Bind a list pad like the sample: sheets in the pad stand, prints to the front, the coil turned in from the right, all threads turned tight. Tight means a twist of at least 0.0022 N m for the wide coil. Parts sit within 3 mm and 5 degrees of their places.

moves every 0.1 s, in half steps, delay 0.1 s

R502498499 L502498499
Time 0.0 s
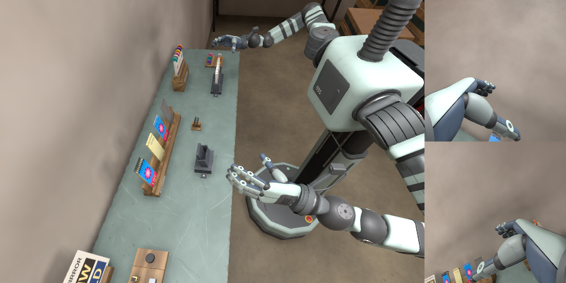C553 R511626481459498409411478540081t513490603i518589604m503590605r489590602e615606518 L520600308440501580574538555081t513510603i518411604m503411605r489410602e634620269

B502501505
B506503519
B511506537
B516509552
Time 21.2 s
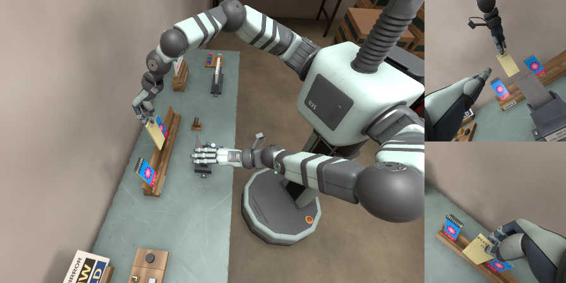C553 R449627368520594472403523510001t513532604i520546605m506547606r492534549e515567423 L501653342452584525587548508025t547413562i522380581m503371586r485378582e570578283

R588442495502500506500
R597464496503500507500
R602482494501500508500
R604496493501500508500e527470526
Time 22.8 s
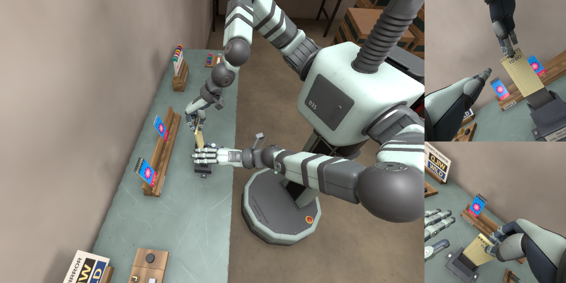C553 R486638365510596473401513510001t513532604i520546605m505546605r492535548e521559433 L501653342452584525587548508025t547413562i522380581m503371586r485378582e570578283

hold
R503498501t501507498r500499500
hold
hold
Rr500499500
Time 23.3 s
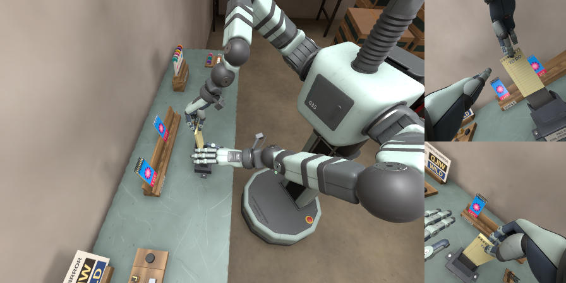C553 R486638365510596473401513510001t513532604i520546605m505546605r492535548e521559433 L501653342452584525587548508025t547413562i522380581m503371586r485378582e570578283

Rt500507498
Rr500499500
hold
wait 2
R500502500501498497500
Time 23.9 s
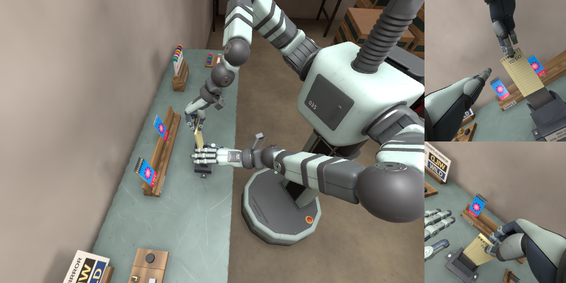C553 R486638365510596473401513510001t513532605i520546605m505546605r492533548e521559433 L500653342452584525587548508025t547413562i522380581m503371586r485378582e570578283

R496506500502496495500
R493508498504494494500
R495512498504494494500
R499518498
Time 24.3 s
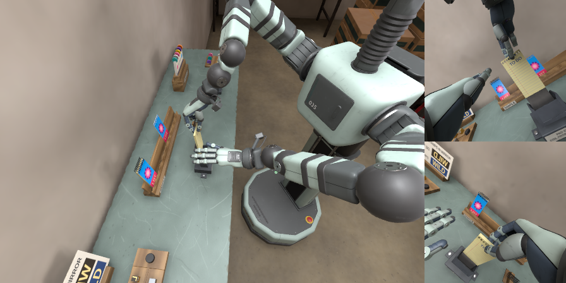C553 R485640365515596476402517506001t513532605i520546605m505546605r492533548e520560432 L500653342452584525587548508025t547413562i522380581m503371586r485378582e570578283

R502522499
R507528502
R511532500
R510532498
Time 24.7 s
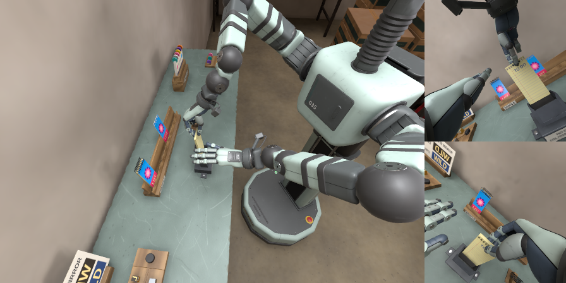C553 R486646365516596476402517506001t513532605i520546605m505546605r492533548e518563431 L501653342452584525587548508025t547413562i522380581m503371586r485378582e570578283

R510530498
R509524501
R507516502
R506506500
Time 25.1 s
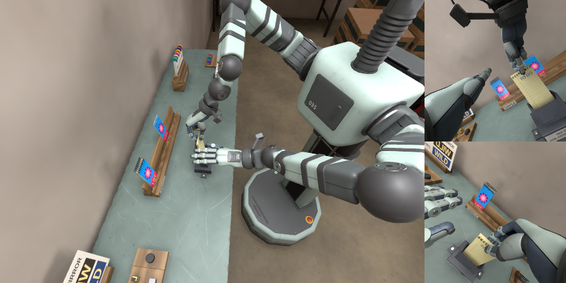C553 R487651365516596476402518506001t513532605i520546605m505546605r492533548e516565430 L500653342452584525587548508025t547413562i522380581m503371586r485378582e570578283

hold
hold
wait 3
R500498500
hold
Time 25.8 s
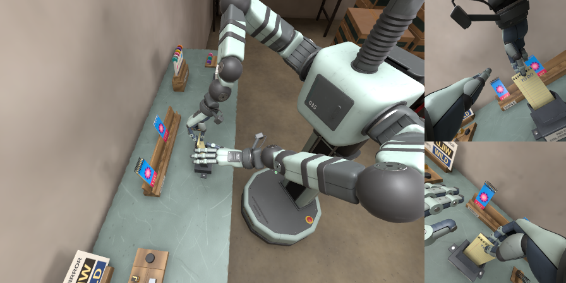C553 R487651365516596476402517506001t513532605i520546605m505546605r492533548e516565429 L500653342452584525587548508025t547413562i522380581m503371586r485378582e570578283

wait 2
R503500501t500505499i500498499m500498499
R503502501t500501500i500499500m500499500
Rt500499500i500501500m500501500
hold
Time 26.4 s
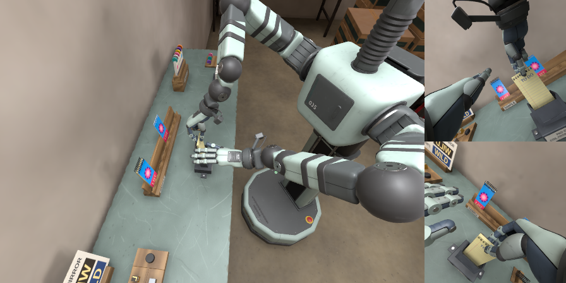C553 R487652365516596476402517506002t513532605i520546605m505547605r492533548e516565429 L501653342452584525587548508025t547413562i522380581m503371586r485378582e570578283

R504498499t500499500i500501500m500502500
R504496499i500502500m500502500
R503490501t500496499i500504500m500505500
R503484501t500493499i500507500m500508500r500500503
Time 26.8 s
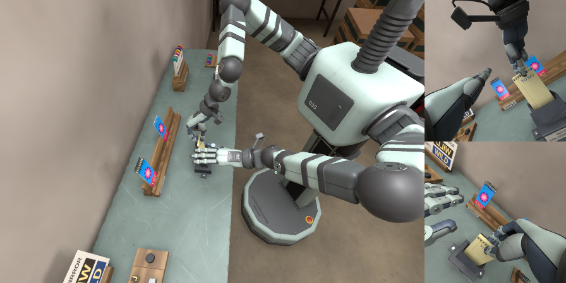C553 R487651364516596476402518506006t513530605i520548605m505548605r492533548e516565429 L500653342452584525587548508025t547413562i522380581m503371586r485378582e570578283

R503476501t500490500i500510500m500510500r500500504
R497468503t500489500i500512500m500511500r500500505e503494509
R474470516499500498500t500491500r500500504
R450478531499502496500r500500503
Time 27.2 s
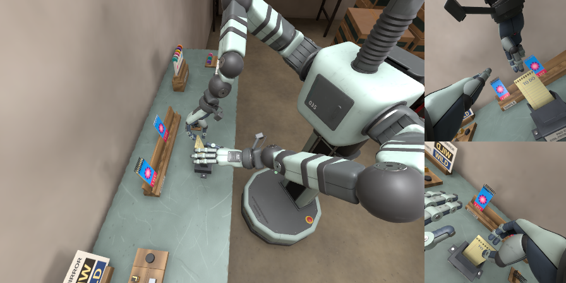C553 R486646365516596476402518506027t513520605i520559605m505560605r492533553e517563432 L501653342451584525587548508025t547413562i522380581m503371586r485378582e570578283

R426482547498504494500
R412486556496504495500
R408492558496504495500r500501501
R408500556498504494500
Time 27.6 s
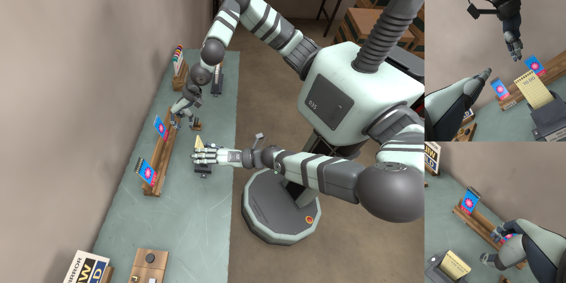C553 R471643374518595474403521508034t513516604i520563605m505562605r492533555e517565439 L500653342452584525587548508025t547413562i522380581m503371586r485378582e570578283

R408508556
R413514552499502498500
R423518546
R437520538
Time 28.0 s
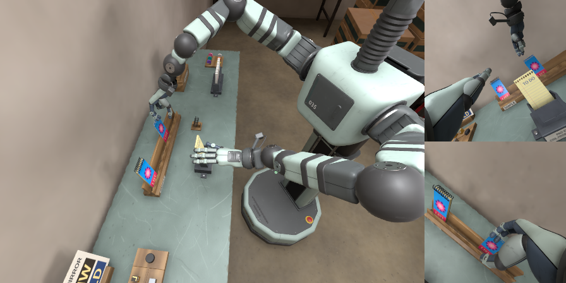C553 R449645387521594473404524510034t513516604i520563605m505562605r492534555e513572439 L500653342452584525587548508025t547413562i522380581m503371586r485378582e570578283

R457516527
R474510516
R490504508
R501498502498500501500
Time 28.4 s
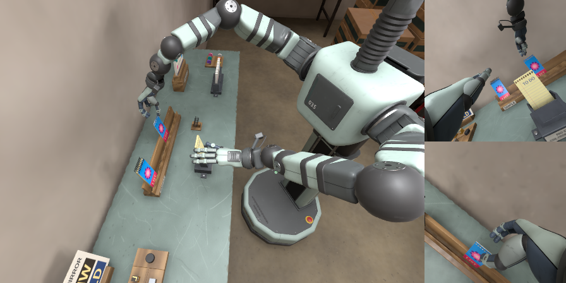C553 R440649392521594473403524510034t513516604i520563605m505562605r492534555e511575437 L500653342452584525587548508025t547413562i522380581m503371586r485378582e570578283

hold
R504498499
R502500499t500501500i500499500m500498500
R502508499t500505500i500495500m500495500
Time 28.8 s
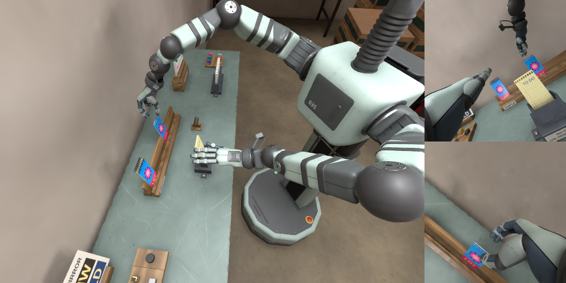C553 R439649393521594472403524509034t513516604i520563605m505562605r492534555e511576437 L500653342452584525587548508025t547413562i522380581m503371586r485378582e570578283

R504516500
R505522502i500495500m500495500
R505524502t500504500i500495500m500495500
R506522500i500496500m500495500
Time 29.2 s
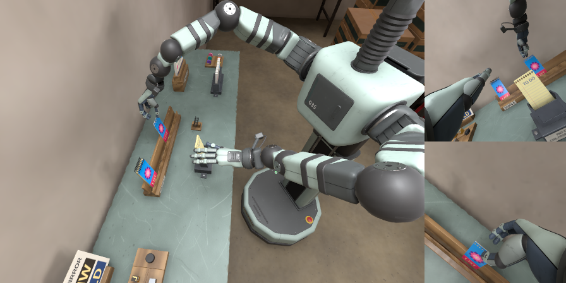C553 R439653393521594472403524509024t513520604i520557605m505557605r492534555e511578438 L500653342452584525587548508025t547413562i522380581m503371586r485378582e570578283

R508518499t500504500i500495500m500495500
R508516499t500504500i500495500m500495500
R506512500t500504500i500495500m500495500
Rt500504500i500495500m500495500
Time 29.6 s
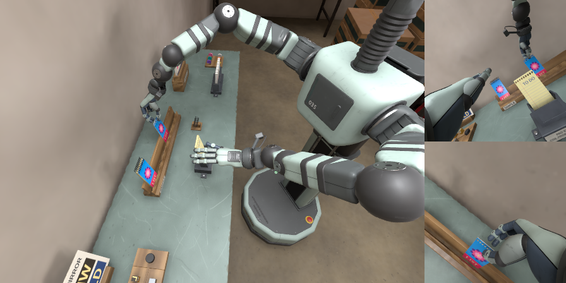C553 R440657393521594472403524509014t513525604i520552605m505551605r492534555e510580439 L500653342452584525587548508025t547413562i522380581m503371586r485378582e570578283

R504500499t500504500i500495500m500495500
R504498499t500504500i500495500m500495500
Rt500504500i500495500m500495500
Rt499504500i500495500
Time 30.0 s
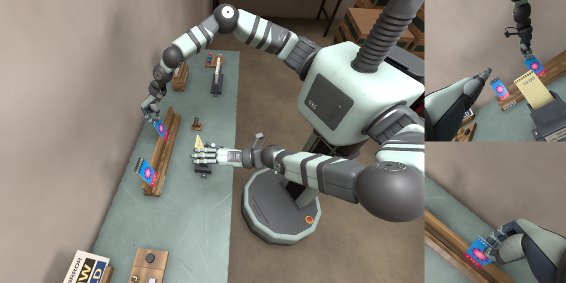C553 R440658393521594472403524509004t513529604i520546605m505545605r492534555e510580439 L500653342452584525587548508025t547413562i522380581m503371586r485378582e570578283

Rt499504500
Rt500505500
Rt500503499i499497499m500498499
Rt501507497i498496498m500496497r500500498
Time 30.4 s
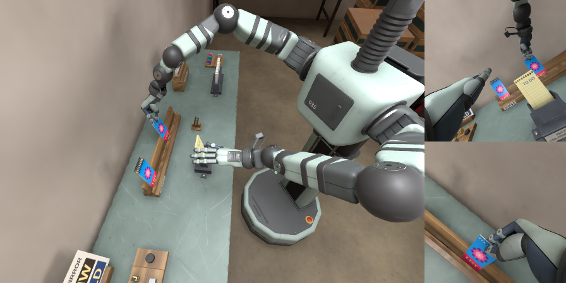C553 R440658393521594472403524509000t513532605i521543606m505543606r492534555e510580439 L500653342452584525587548508025t547413562i522380581m503371586r485378582e570578283

hold
Rt501508497i499496498m500495498r500500497
hold
R502494499r500500498
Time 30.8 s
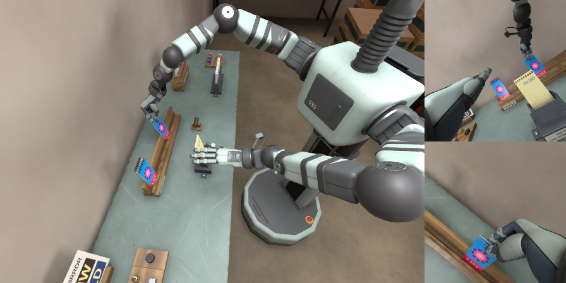C553 R440658393521594472403524509000t513532604i520542605m505542605r492534553e510580439 L500653342452584525587548508025t547413562i522380581m503371586r485378582e570578283

R500480500i499496499r500500498
R497462499e501494491
R502442495r500500498
R514426491
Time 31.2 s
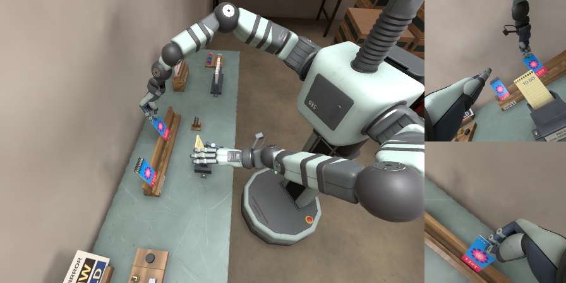C553 R439652393521594472403524510000t513532604i520542605m506542605r492534551e511577438 L500653342452584525587548508025t547413562i522380581m503371586r485378582e570578283

R530412483
R546406474t501508498r500501498
R555404469500502500500
R560410467501502502500
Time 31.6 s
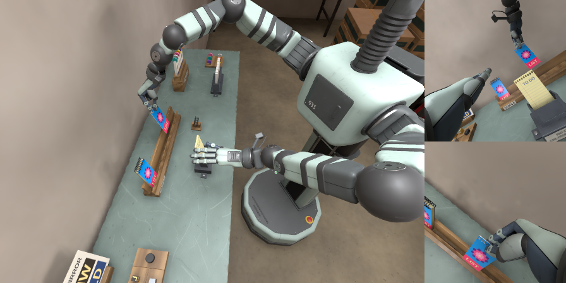C553 R444636389521594472403524509000t513532604i520542605m506542605r492534549e515569439 L500653342452584525587548508025t547413562i522380581m503371586r485378582e570578283

R573428460501500504500
R585446453501500504500
R592468449502500506500
R597486445501500508500e516480496
